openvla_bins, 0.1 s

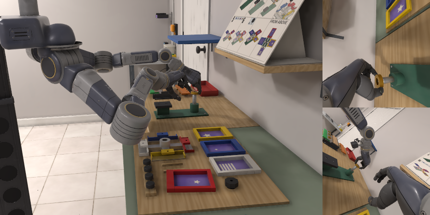R 82 -65 1292, 52 60 61, 34 -80 49, 50, tips 15 14 124, 24 79 125, 6 80 125, -10 40 67, -21 39 59. L 169 -79 1554, 33 66 68, -80 -19 57, 22, tips 15 -20 125, 15 -68 126, 7 -45 63, -10 -43 55, -22 -42 50. Base. Camera 517, -2 -95 -31

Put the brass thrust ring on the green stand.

128 128 128 128 128 128 133 128 128 128 128 128 128 128 128 128 128 128 128 128 128 128 127 129 128 134 130 122 17 128 128 128 128 128 128 128 128 128 128 128 128 128 128 128 128 128 128
